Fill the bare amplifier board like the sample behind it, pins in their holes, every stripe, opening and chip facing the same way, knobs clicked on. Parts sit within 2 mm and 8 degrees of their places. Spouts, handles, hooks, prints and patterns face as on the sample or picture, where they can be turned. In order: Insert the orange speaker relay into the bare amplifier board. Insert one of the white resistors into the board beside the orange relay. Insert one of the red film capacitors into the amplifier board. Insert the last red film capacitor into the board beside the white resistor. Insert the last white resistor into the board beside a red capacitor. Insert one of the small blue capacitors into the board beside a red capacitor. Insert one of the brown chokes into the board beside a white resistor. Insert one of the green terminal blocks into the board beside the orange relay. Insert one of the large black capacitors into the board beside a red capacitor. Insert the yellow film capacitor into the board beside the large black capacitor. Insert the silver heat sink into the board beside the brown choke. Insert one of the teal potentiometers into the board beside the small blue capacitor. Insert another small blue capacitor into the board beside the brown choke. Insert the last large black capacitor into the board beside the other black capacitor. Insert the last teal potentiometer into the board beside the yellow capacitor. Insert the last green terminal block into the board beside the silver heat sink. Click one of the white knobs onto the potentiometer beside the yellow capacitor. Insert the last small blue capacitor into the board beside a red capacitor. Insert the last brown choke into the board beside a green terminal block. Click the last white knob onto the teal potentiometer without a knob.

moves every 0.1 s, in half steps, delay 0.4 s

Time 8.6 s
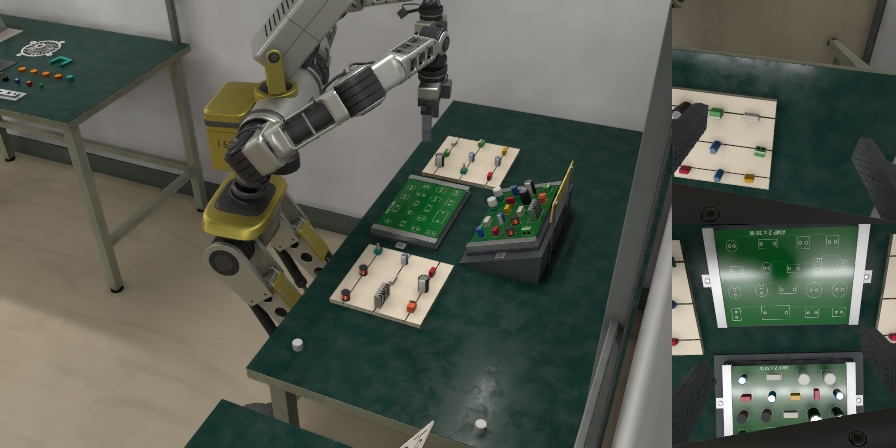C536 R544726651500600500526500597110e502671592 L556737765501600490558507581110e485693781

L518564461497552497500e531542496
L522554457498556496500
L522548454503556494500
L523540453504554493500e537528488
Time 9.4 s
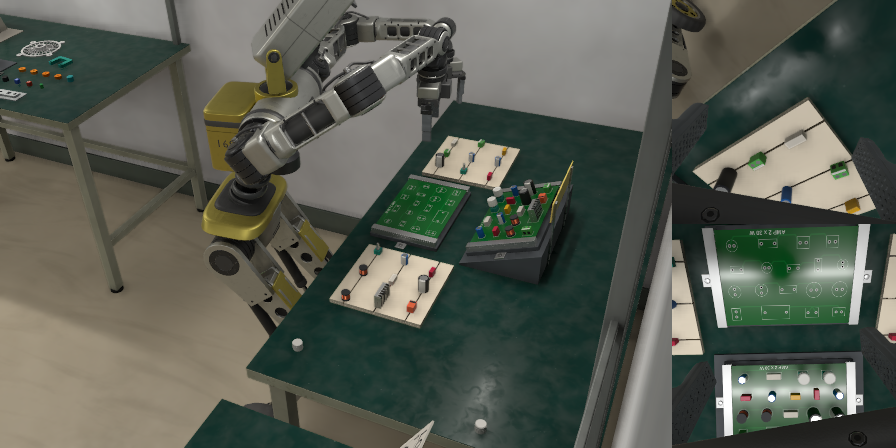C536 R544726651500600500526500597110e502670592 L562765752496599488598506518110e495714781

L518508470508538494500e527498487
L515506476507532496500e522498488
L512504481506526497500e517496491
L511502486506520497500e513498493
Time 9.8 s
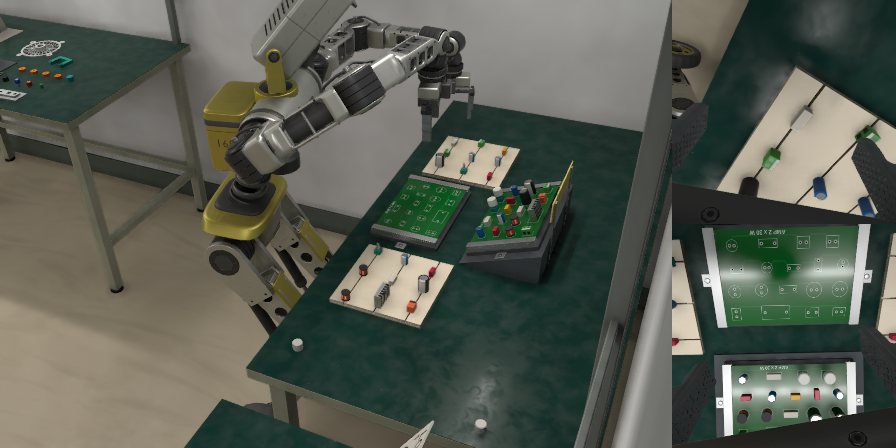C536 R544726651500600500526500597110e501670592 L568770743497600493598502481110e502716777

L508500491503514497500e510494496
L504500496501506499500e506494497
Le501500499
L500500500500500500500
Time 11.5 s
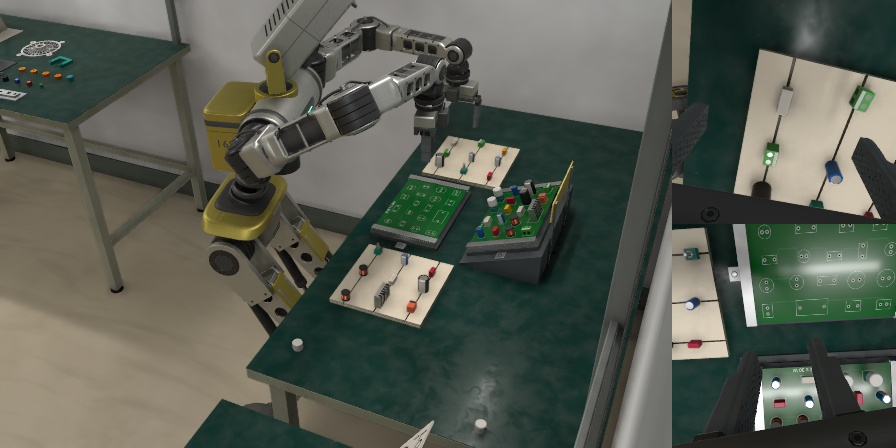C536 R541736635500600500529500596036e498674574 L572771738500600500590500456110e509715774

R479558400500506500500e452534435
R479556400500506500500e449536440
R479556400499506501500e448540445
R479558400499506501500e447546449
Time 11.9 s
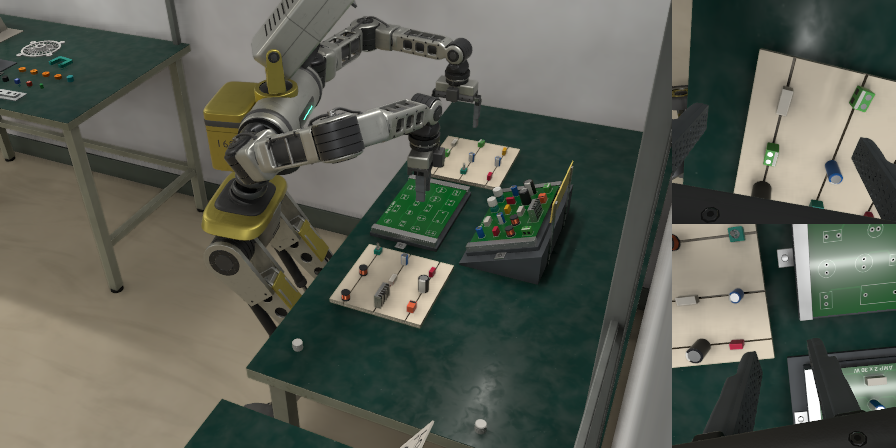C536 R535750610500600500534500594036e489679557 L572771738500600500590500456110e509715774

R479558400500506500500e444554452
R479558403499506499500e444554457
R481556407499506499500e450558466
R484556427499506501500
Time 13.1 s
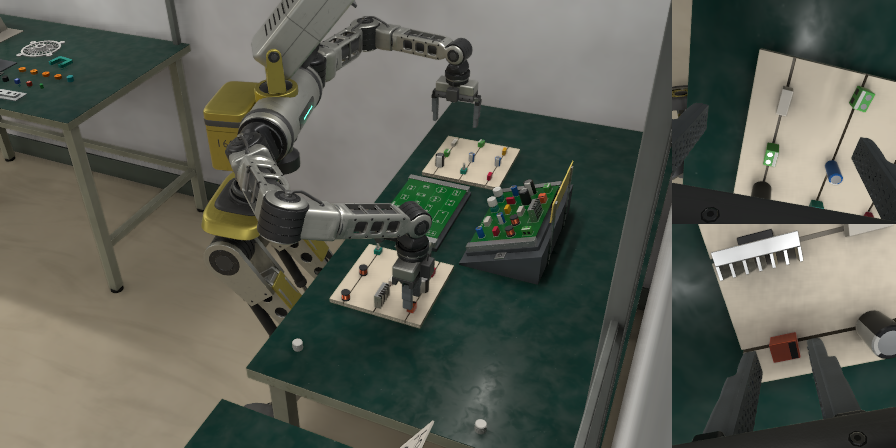C536 R525783560499600500544500590036e463703533 L572771738500600500590500456110e509715774

R500520500
R500524500
R500520500
R500510500
hold
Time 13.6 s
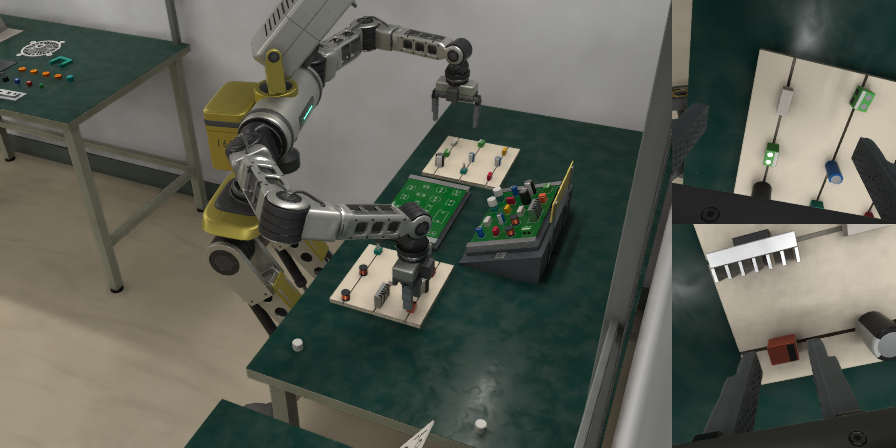C536 R525784561499600500545500589036e464704533 L572771738500600500590500456110e509715774

hold
hold
R500500500500500497464
hold
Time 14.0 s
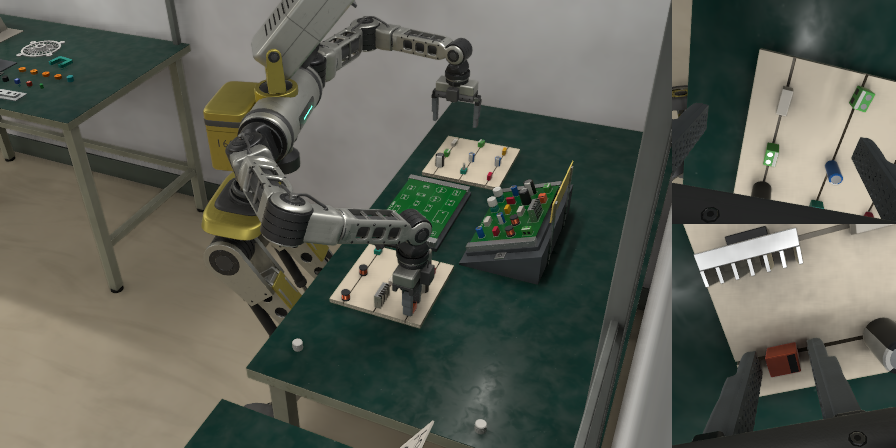C536 R525788560499600500545500589036e465705533 L572771738500600500590500456110e509715774

R500500500500500500500
hold
R500496500 L500500500500500500460
R500488500 L500500500500500500460
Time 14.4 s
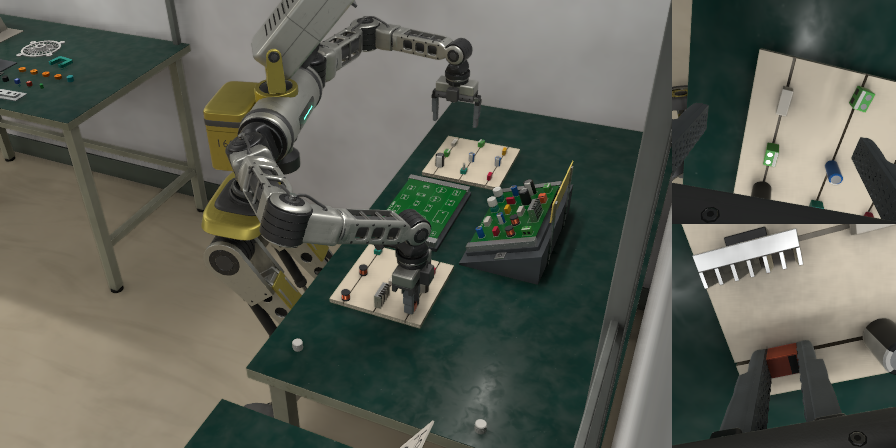C536 R525788561501600500545500589021e465705533 L572771738500600500590500456110e509715774

R502470504500504500500 L500500500500500500460
R503450511500510500500 L500500500500500500460
R509440528500526500500 L500500500500500500467
R520444555500552500500e531468516
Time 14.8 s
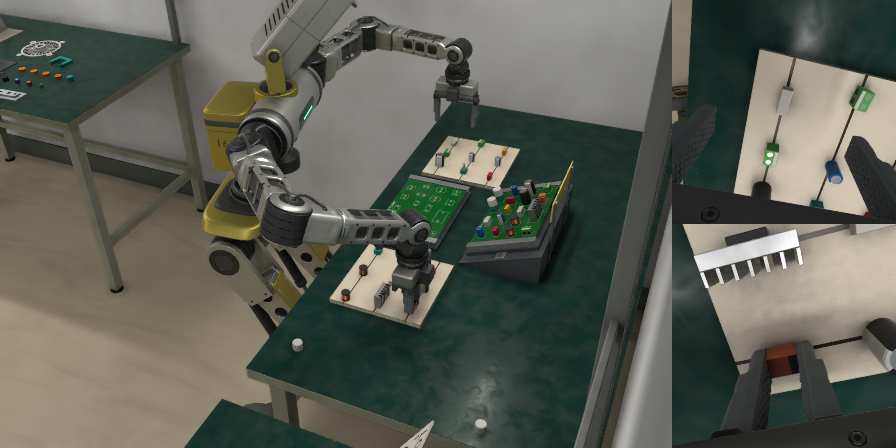C536 R525787560500600500545500589021e465705533 L572771738500600500590500456083e509715774

R529460580500574500500e554466527
R533480598500590500500e573470539
R536494607500600500500
R538500608500602500500
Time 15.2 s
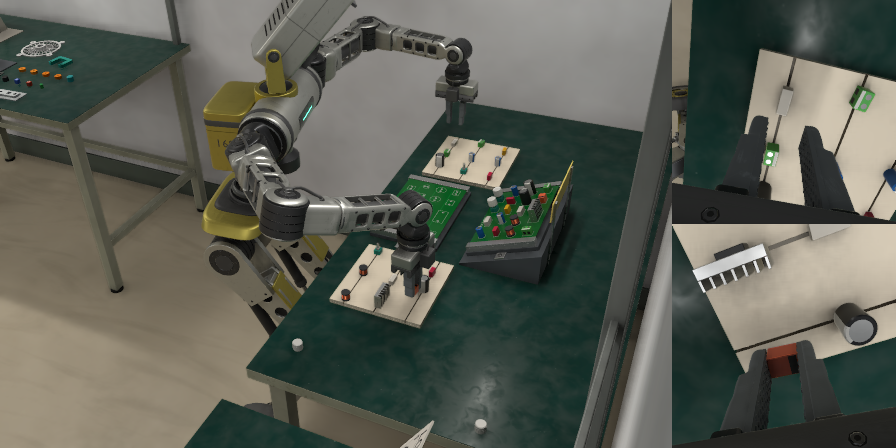C536 R526778563501600500553500584021e464702533 L572771738500600500590500456026e509715774

R538502608501602499500
R538500608501602499500
R538500608501602499500e573482580
R538500608501602499500
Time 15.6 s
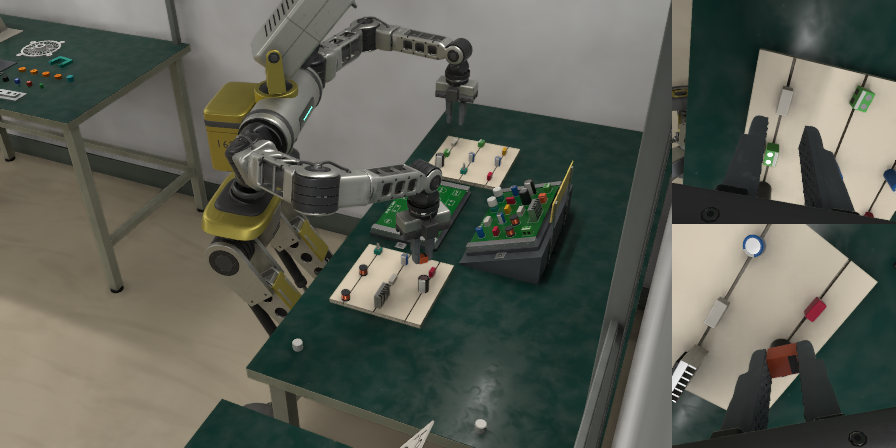C536 R534773586500600499596501527021e479695541 L572771738500600500590500456026e509715774

R538500608500602497500 L499502501
R538500608500602500500
R538500608501602499500 L499502501
R536504607501604499500 L500506500
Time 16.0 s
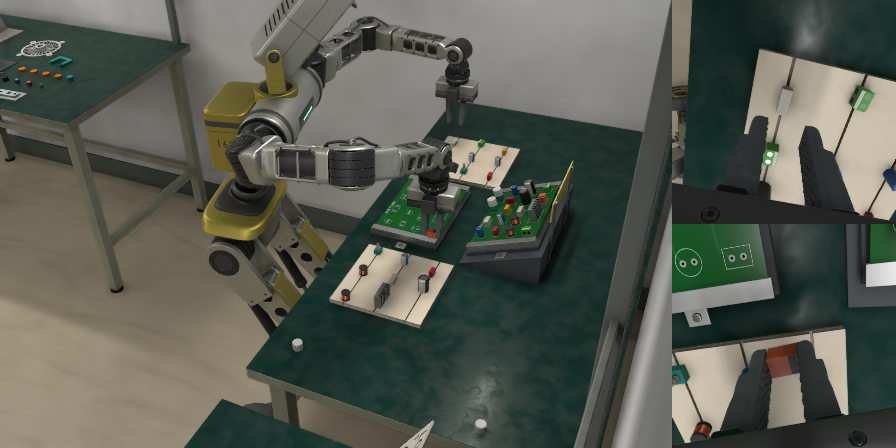C536 R542773610500600499589500454021e496693557 L572771738500600500590500456026e509715774

R535514605500602500500 L500518500
R536526604500598500500 L500536500
R530534590500584497500 L500550500
R523538566500564497500 L500556500
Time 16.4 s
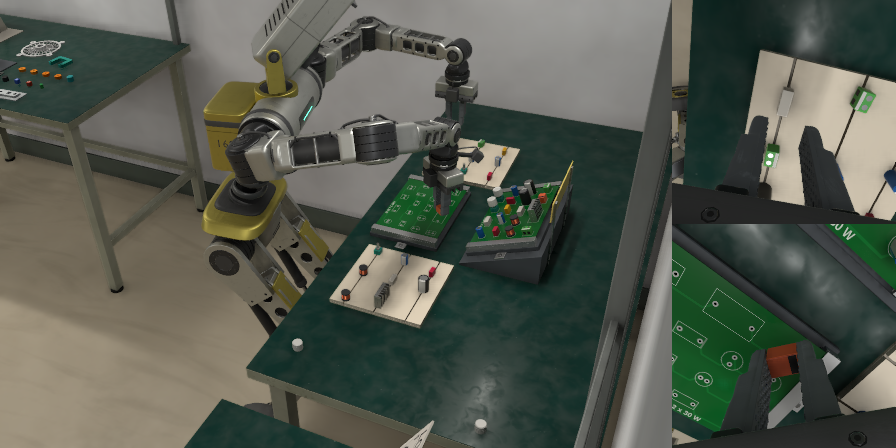C536 R549773631500600500541500409021e508692578 L571771738500600500590500456026e509715774

R515532539501540499500 L500544500
R507518515e505522515 L500522500
R503504503500504500500e501512499 L499506499
Re500504497
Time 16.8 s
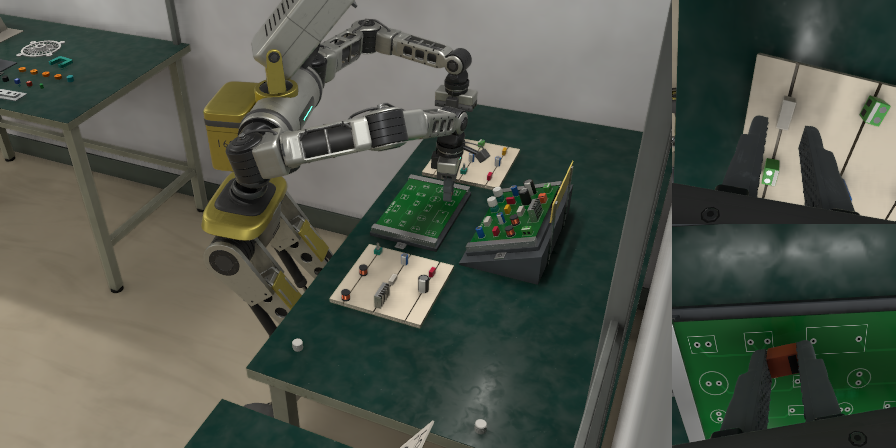C536 R557779654500600500467500406021e514697600 L571780738500600500590500456026e509716774

hold
hold
hold
R500504500 L503504500500502500500
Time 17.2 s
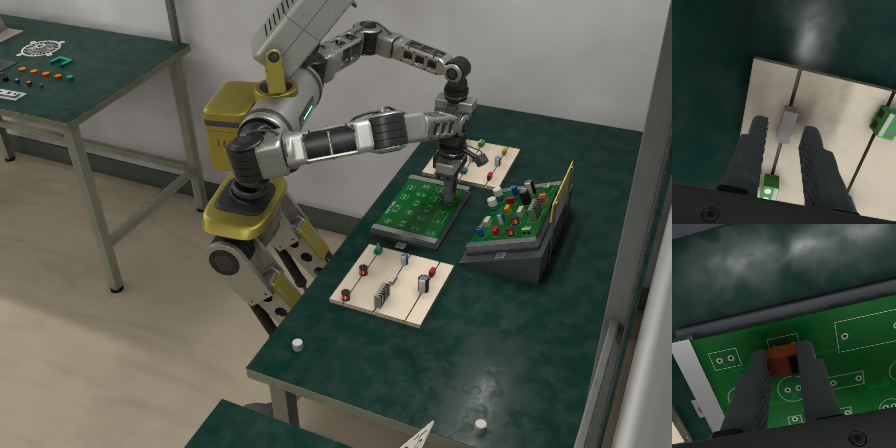C536 R558782658500600500455500411021e515702606 L571784738500600500590500456026e510718773

R500506500 L503510500500504500500
R500508500 L501518499
R501508499 L500520500500502500500
R501508499 L500516500
R500508500
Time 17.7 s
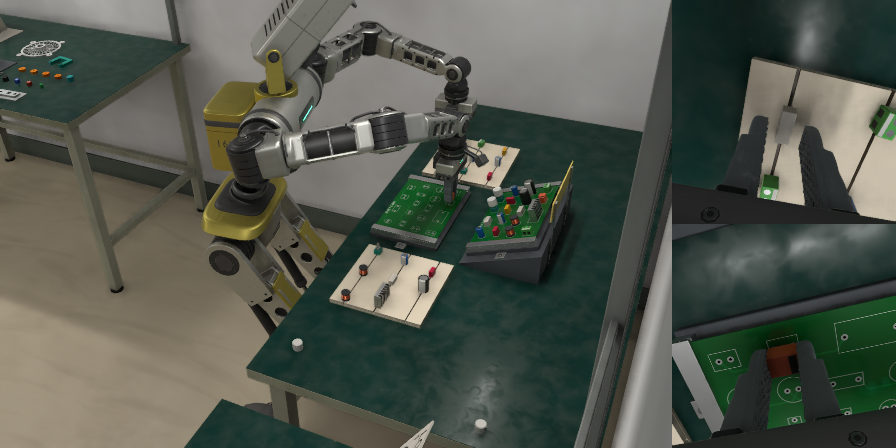C536 R558783658500600500455500411021e515702606 L572785738500600500589500455026e510718773

L500502500
hold
hold
hold
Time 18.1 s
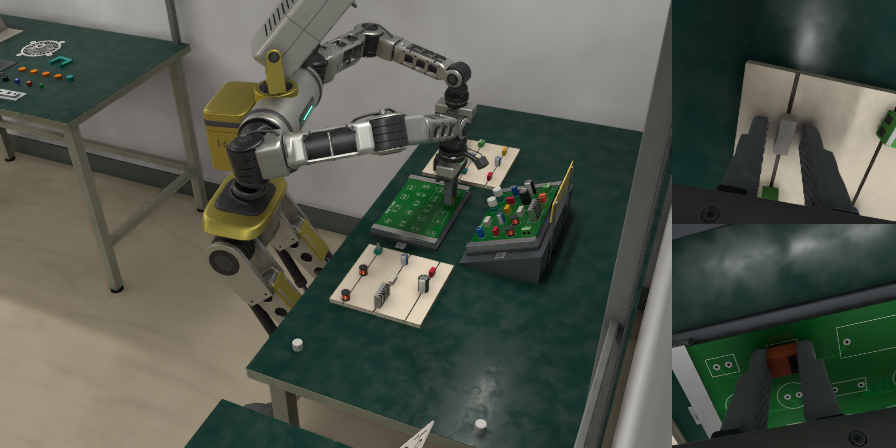C536 R559784658500600500455500411021e515704606 L572788738500600500588500453026e510719773

R500500500500498500510 L500500500500500500475
R500500500500498500508
hold
hold
R500496500 L500494500
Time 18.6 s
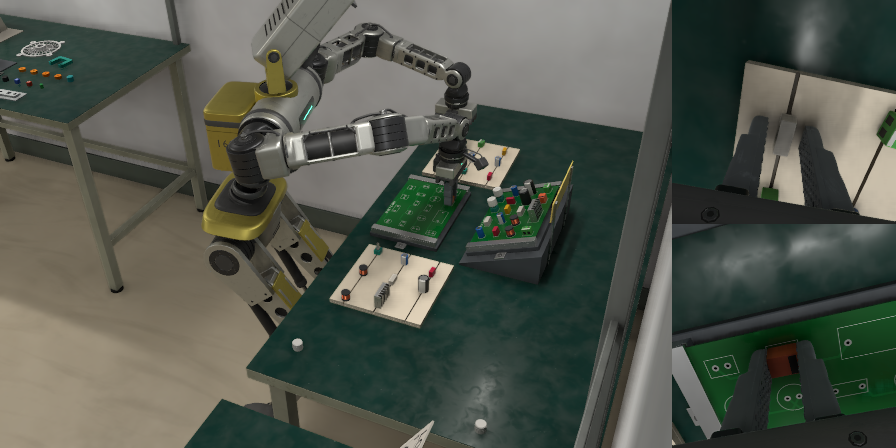C536 R558785658500600500455500411021e515704606 L572788738500600500589500453026e510719773

R500490500 L500486500
R500476500 L498470496
R500462497 L497450489
R497454486500492500500 L489440468
R491456472500480500500 L479442435
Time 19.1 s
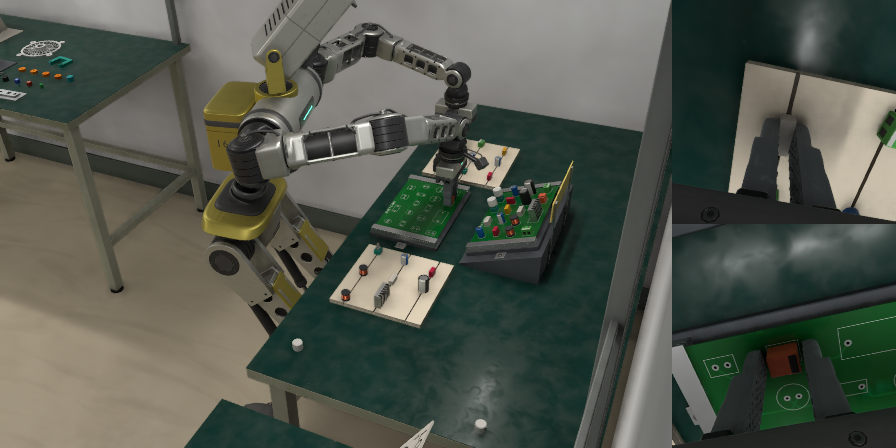C536 R558784658500600500456500410029e515704606 L572788738500600500588500453010e510719773

R483468445500464500495 L468458406
R477484417500446500500 L462478386e540494472
R474496400500436500500 L460494376e550502459
R469500393500430500500 L459498375500498500500e555508451
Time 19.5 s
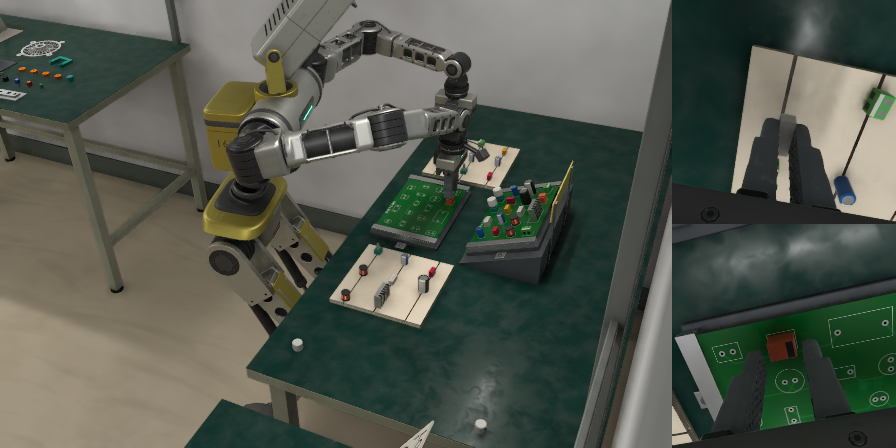C536 R558777657500600500458500409029e515699604 L571779734500600500589500454010e510717773

R469500390499428501500 L456502375e560506441
R469502390499428501500 L456502375
R471502392499428501500 L459502375499498501500
R469504390500426500500 L459506375
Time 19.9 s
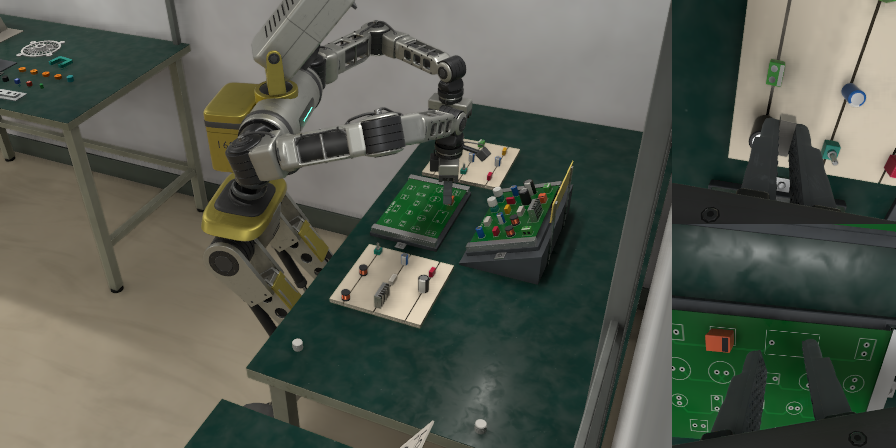C536 R555773643500600500487500401029e511694587 L564773715500600500588500453010e518717767

R471514392500428500500 L459514378
R471528395499430501500 L459526381
R474538411499440501500 L465536398e530520407
R480540434500454503500 L474542423e518516429
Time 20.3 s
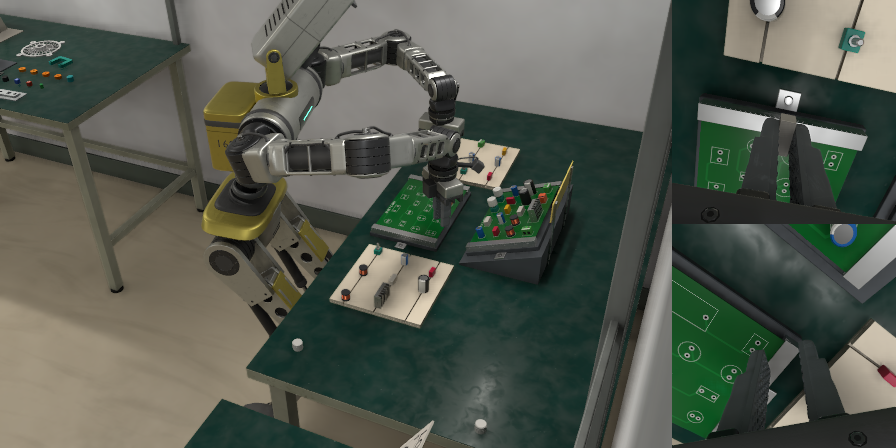C536 R547773617500600500545499411024e503693565 L554773684500600500589500455010e531719752

R489532459499472501500 L485534455e508516457
R495516482500488500500 L493518482
hold
R501500501500500500500
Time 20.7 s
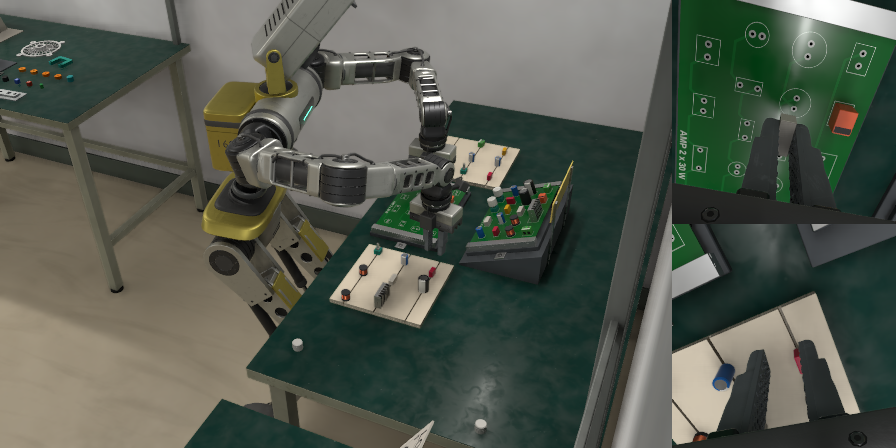C536 R541778595501600500583499444024e491698549 L546778659500600500589501455010e541723731

L501500501
hold
hold
R500506500500504500500 L500504500
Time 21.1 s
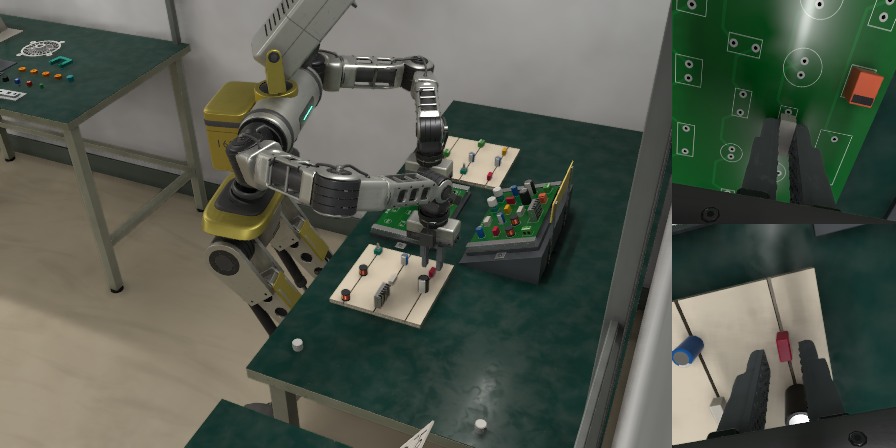C536 R539782589500600500590500456024e488700546 L543783653500600500589500455010e542725725

R500512500500508500500 L501506499
R499520499500510500500 L501508499
R500524500500508500500 L500508500
R499520501 L500508500
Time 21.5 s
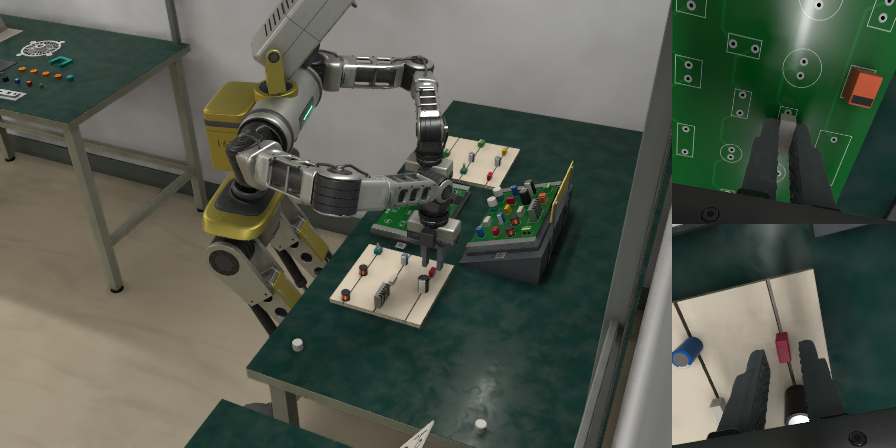C536 R540783589500600500589500455024e488700547 L544783653500600500589500455010e542725725

R500512500 L500508500
R500504500
hold
hold
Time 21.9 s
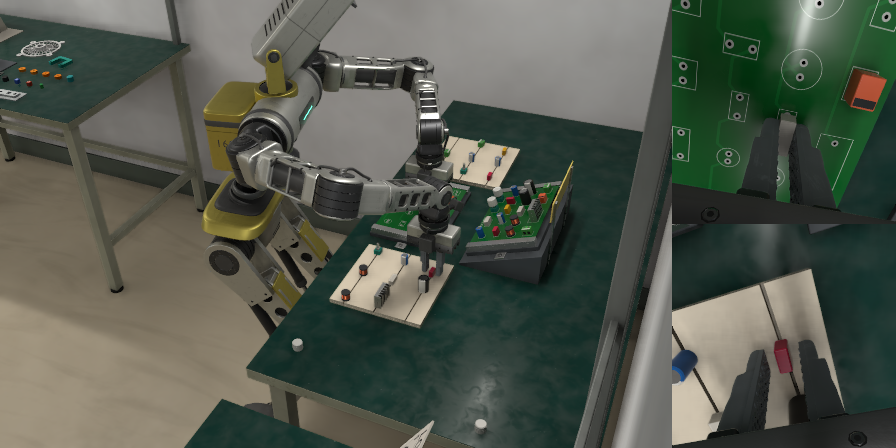C536 R540787589500600500586500450024e489702547 L544785653500600500589500455010e542726725

R500500500500500500476 L500500500500500500510
L500500500500500500508
hold
hold
R500494500 L500496500
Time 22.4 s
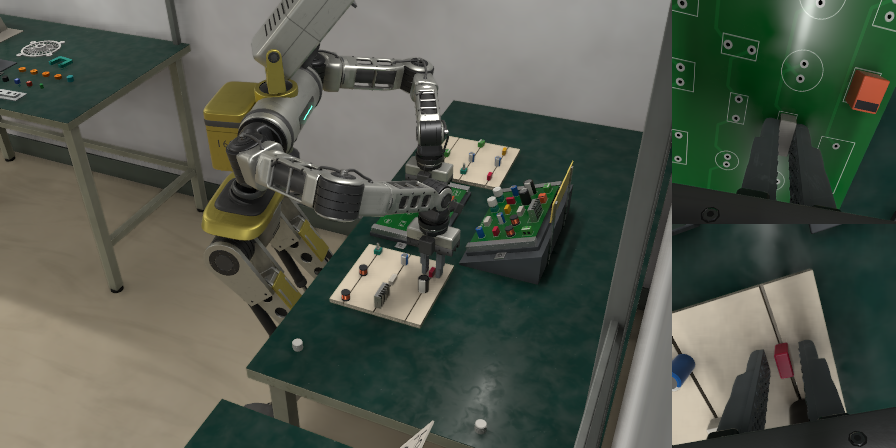C536 R540788589500600500586500450024e489703547 L544785653500600500589500455010e542726725

R500486500 L500490500
R499470504e496476502 L503474503
R497450509e493468502 L509458508
R492442528 L526450522
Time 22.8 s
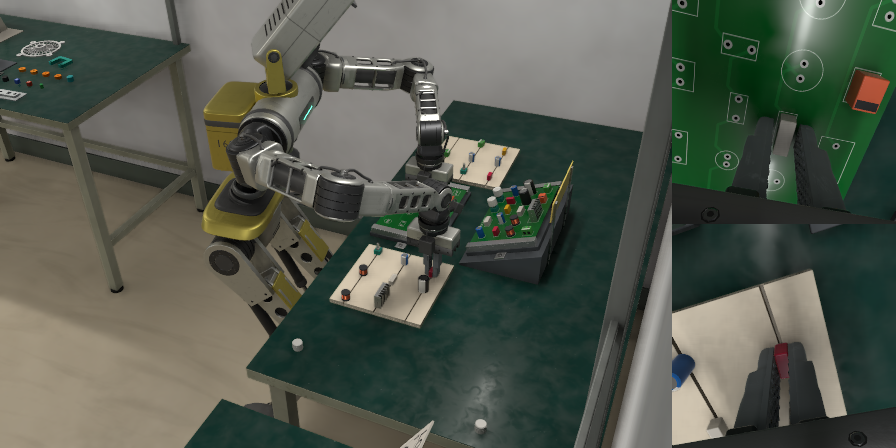C536 R540788589500600500586500450009e489703547 L544785653500600500589500455018e542726725

R486444553500498500500 L552454541
R478460578500496500500 L575466558500498500506
R474480594500496500500 L589484572
R471496602499496501500 L596498576
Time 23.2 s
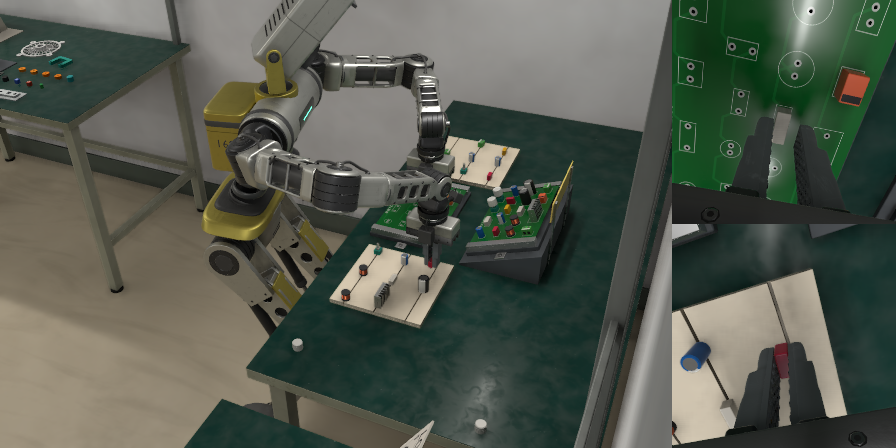C536 R539780591500600500586500450009e488699547 L545779654500600500589500455018e542724726

R470504604500496500500 L599506578
R471514602501496501500e548496563 L598516577e491496524
R472526598501496501500 L595526574e493498516
R476536585 L584536566
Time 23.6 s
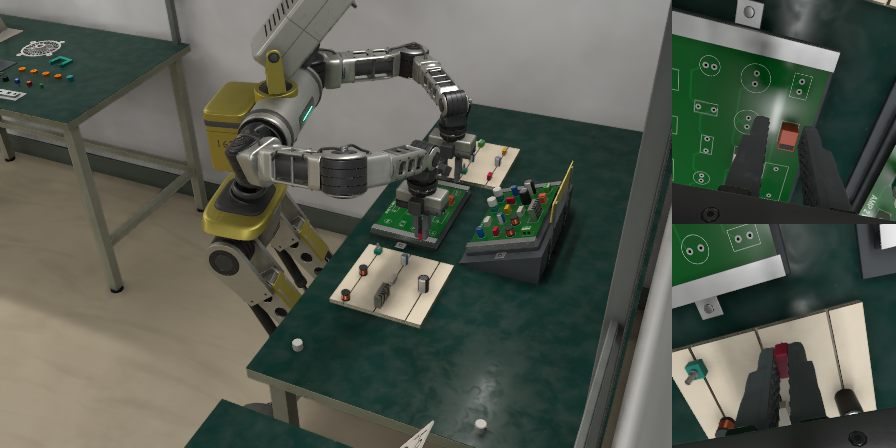C536 R534773608500600500588499452009e492694552 L562773667500600500590500456024e540720735

R482540565501498499500 L562542551
R490532540501498499500 L536536529
R496518516 L516518510
hold
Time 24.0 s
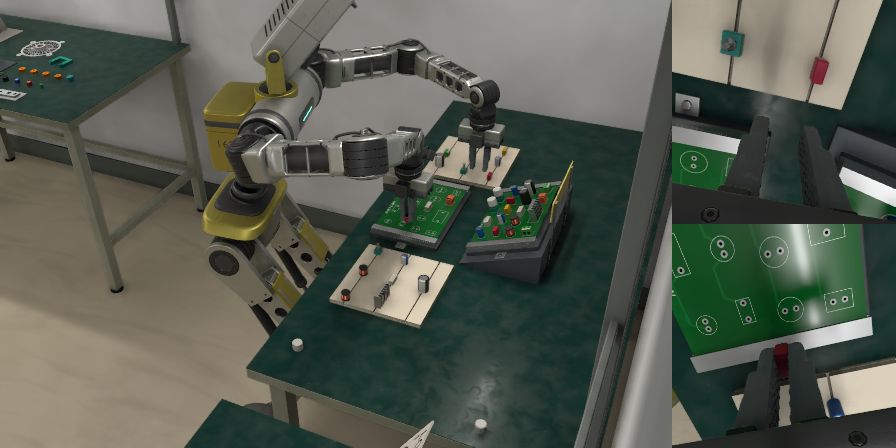C536 R528776628500600499589500454009e503693566 L580776682499600500590500456024e538719740

hold
hold
R500500500
hold
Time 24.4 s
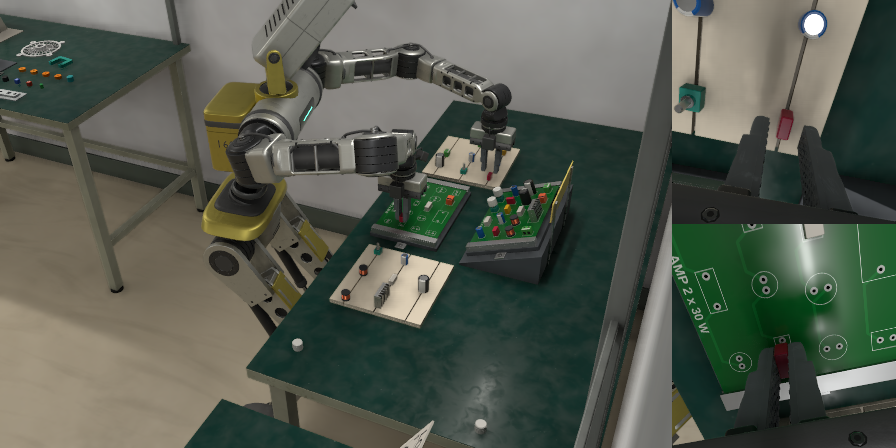C536 R526782637500600500589500455009e508697574 L590783689500600500590500456024e538722739

L500504500
R500504500 L500508500
R500508500 L500516500
R500510500 L501524499
R500508500 L501524499500498500500
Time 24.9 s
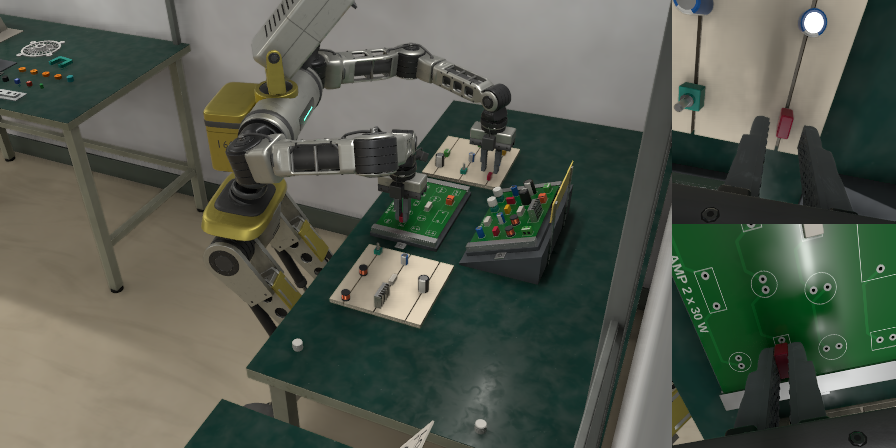C536 R526782637500600500589500455009e508697574 L589783689500600500590500456024e538722739

R500508500 L500514500
L500506500
L500502500
hold
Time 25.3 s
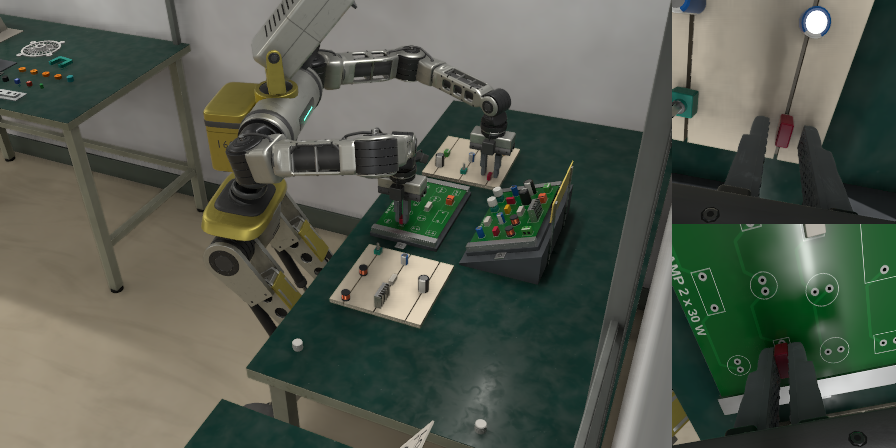C536 R526784637500600500589500455009e508698574 L589786689500600500590500456024e538724739

hold
R500500500500500500510 L500500500500500500476
R500500500500500500508
hold
hold
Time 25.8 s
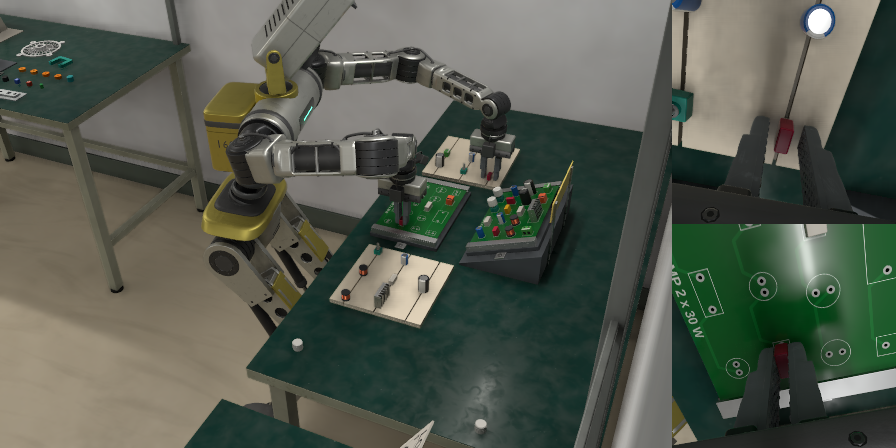C536 R526785637500600500589500455009e508698575 L589788689500600500590500456024e538724739

R500496500 L500494500
R500490500 L500486500
R500476497 L496470499500498500500
R498460490 L490452496500492500500
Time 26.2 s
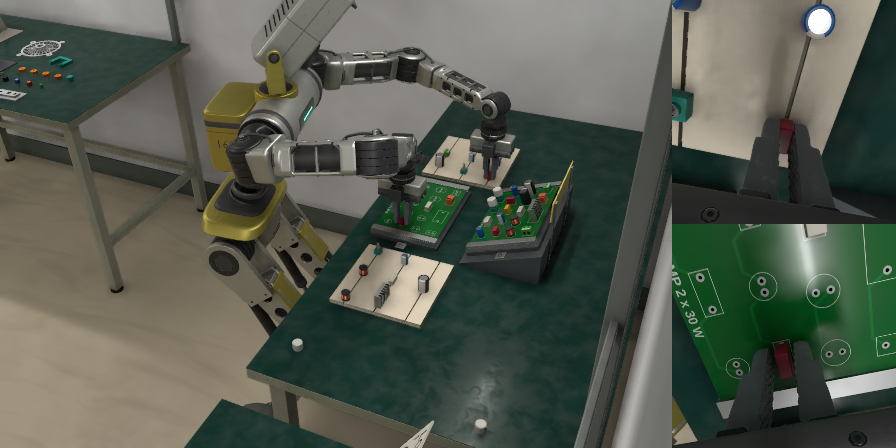C536 R526785637500600500589500455017e508698575 L590788689500600500590500456009e538724739

R494454469 L471442489500474500500
R489456442 L446442479500450500500
R484468415500500500508e447476428 L423458468501430501500e491482521
R481484401e437486418 L407480461501416501500e492490517
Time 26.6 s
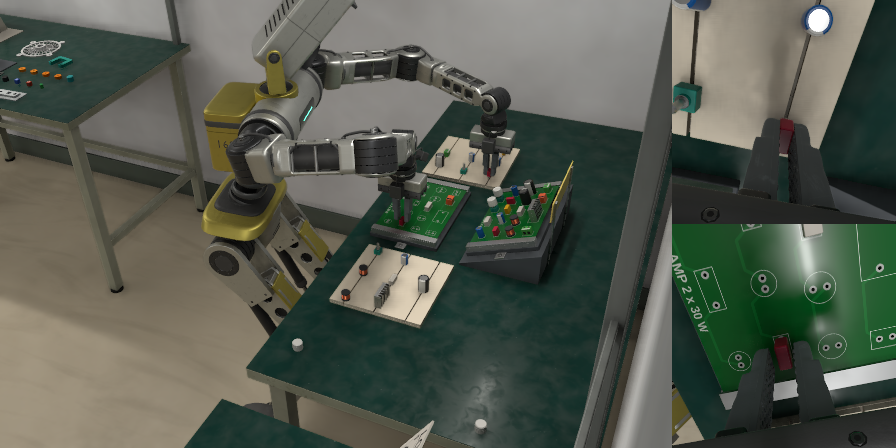C536 R526782637500600500589500455017e508697574 L589785689500600500590500457009e538723739

R482498394e432500418 L400498460499408501500e493502513
R481506393e425508422 L397506460499406501500e496510507
R481514393e421514430 L397512460500406503500e500514497
R481526393e421524435 L399524458500406503500e504520487
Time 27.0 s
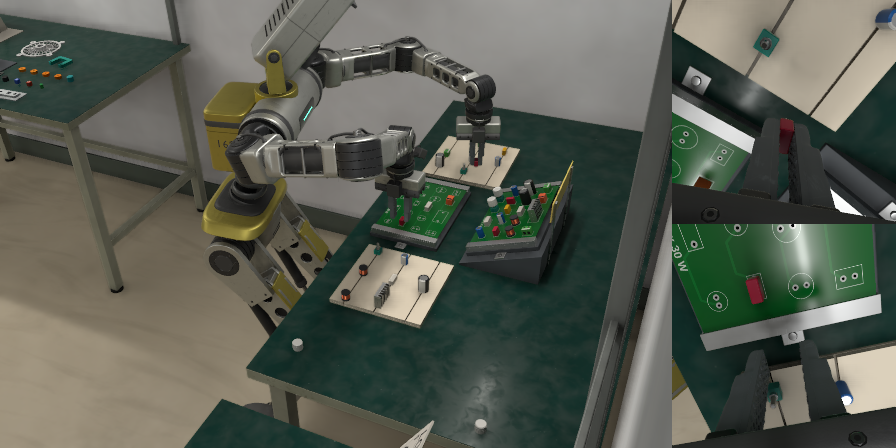C536 R523773623501600500589499455025e500691563 L576773683500600500600500497009e536719743

R482538403e431530448 L407536461499414501500e505524483
R486546425e448540462 L429542470499434501500
R492542451e467540477 L454536481499456501500
R498524476e486526489 L479520491500478500500
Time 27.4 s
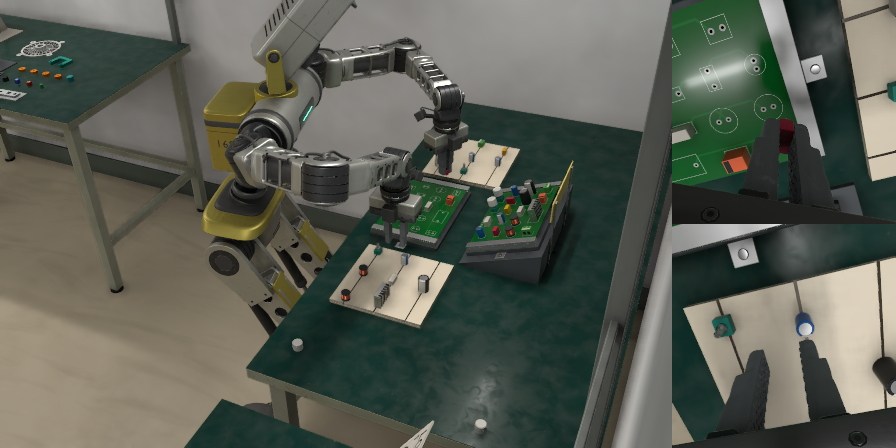C536 R519775599501600500589500455025e484693545 L554774675500600500579500562009e536720745

R500508494
L500500500
hold
hold
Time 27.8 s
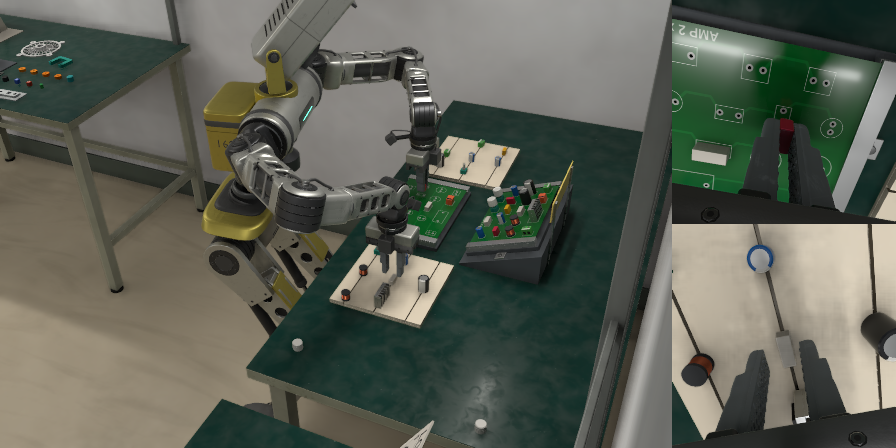C536 R517784585500600500589500455025e471701536 L541782669500600500545500589009e536726741

R500504500500502500500 L501502501
R500510500500504500500 L501506501
R500516500 L500510500
R499520501500502500500 L500510500
R500516500500502500500 L500508500
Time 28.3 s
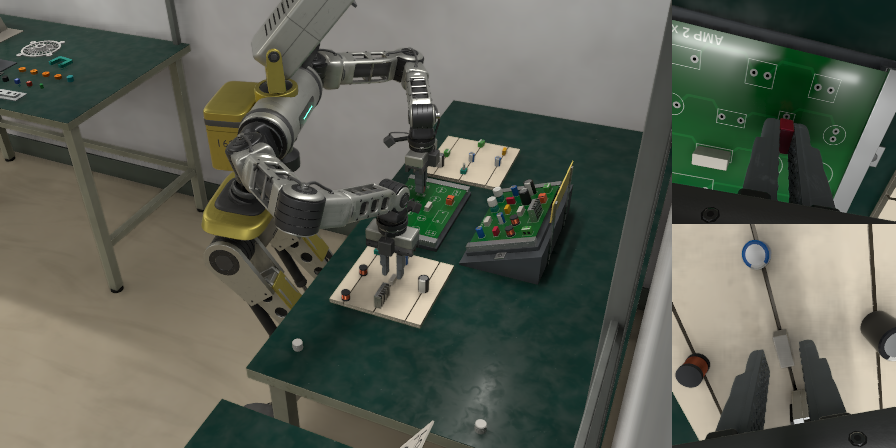C536 R517784585500600500589500455025e471702536 L540782669500600500545500590009e537726741

R500508500 L500506500
hold
hold
hold
